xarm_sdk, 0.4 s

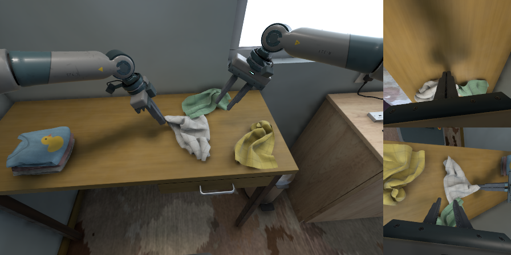R 639 -166 962, 0 46 -89, 29 85 43, 38. L 639 68 891, 0 -36 -93, 100 3 -2, 2. Base. Head -5 49. Camera 135 -7 1420, 65 -5 -76, -8 -100 0
right.set_servo_cartesian([638.5, -166.5, 962.4, 154.0, -7.8, 164.7])
right.set_gripper_position(252)
left.set_servo_cartesian([638.7, 68.4, 891.3, -179.0, 20.8, 92.0])
left.set_gripper_position(14)
base.move(0.0, 0.0, 0.0)
head.move(-4.6, 48.7)

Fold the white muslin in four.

right.set_servo_cartesian([624.1, -160.3, 973.3, 150.7, -16.9, 153.3])
right.set_gripper_position(256)
left.set_servo_cartesian([622.9, 89.9, 963.0, -178.7, 28.8, 92.2])
left.set_gripper_position(0)
base.move(-0.1, 0.0, 0.0)
head.move(-4.7, 48.7)
